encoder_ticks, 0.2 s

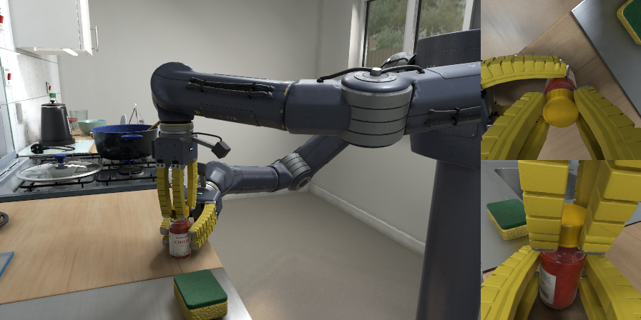R joints 40 16 -39 77 -108 44 -60, 754 21 940, 49 84 -25, 86 -50 -1, 39. L joints 81 3 -75 48 -145 117 156, 753 19 1000, 0 0 -100, 48 88 0, 27. Camera 814 691 1255, -26 -94 -22, -96 27 1
2507,2233,1607,2919,817,2547,1370,39,2975,2083,1196,2594,395,3375,3819,27

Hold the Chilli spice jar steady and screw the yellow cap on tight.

2507,2233,1607,2919,817,2547,1370,30,2975,2083,1196,2593,394,3376,3819,2
